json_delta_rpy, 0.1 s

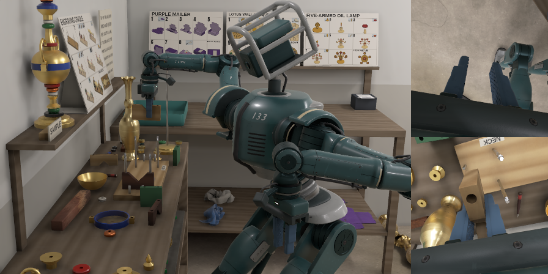R 190 -572 970, 2 -2 -100, 52 85 0, 16. L 278 401 862, -1 0 -100, 1 -100 0, 30. Base. Camera 999 1325 1420, -47 -85 -25, -88 48 1

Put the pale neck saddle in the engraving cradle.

{"right": {"position": {"x": -0.8, "y": -0.1, "z": -7.7}, "grip": 0.00}}
